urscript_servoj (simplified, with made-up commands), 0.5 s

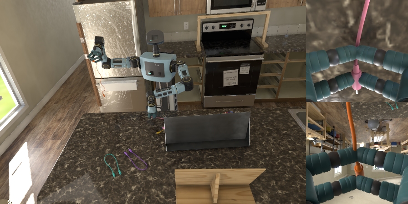R joints 79 68 -17 104 -95 99 103, 479 -365 485, 79 21 -58, -26 96 0, 0, tips 19 -4 108, 19 5 108, -19 4 105, -19 -6 105. L joints 85 37 -96 94 85 -82 -108, 493 143 45, -1 1 -100, 97 25 -1, 0, tips 19 5 108, 19 -6 108, -19 -10 107, -19 9 106. Torso joints 764. Base. Camera 1768 863 1146, -74 -41 -54, -43 90 -8
right: servoj([1.3801, 1.1905, -0.3000, 1.8160, -1.6660, 1.7301, 1.8023])
right: rq_move(255)
right: set_thumb([0.019, -0.004, 0.108])
right: set_index([0.019, 0.005, 0.108])
right: set_middle([-0.019, 0.004, 0.105])
right: set_ring([-0.019, -0.006, 0.105])
left: servoj([1.4807, 0.6468, -1.6668, 1.6323, 1.4902, -1.4346, -1.8902])
left: rq_move(255)
left: set_thumb([0.019, 0.005, 0.108])
left: set_index([0.019, -0.006, 0.108])
left: set_middle([-0.019, -0.010, 0.107])
left: set_ring([-0.019, 0.009, 0.106])
set_torso([0.764])
set_base([0.000, 0.000, 0.0000])

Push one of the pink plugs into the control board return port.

right: servoj([1.3800, 1.1908, -0.2990, 1.8153, -1.6644, 1.7299, 1.8015])
right: rq_move(254)
right: set_thumb([0.019, 0.008, 0.097])
right: set_index([0.019, -0.013, 0.090])
right: set_middle([-0.019, -0.009, 0.093])
right: set_ring([-0.019, 0.008, 0.093])
left: servoj([1.5134, 0.3203, -1.6460, 1.3161, 1.5354, -1.4709, -1.7936])
left: set_thumb([0.019, -0.008, 0.097])
left: set_index([0.019, 0.012, 0.089])
left: set_middle([-0.019, 0.007, 0.092])
left: set_ring([-0.019, -0.007, 0.091])
set_base([0.000, 0.000, -0.0001])
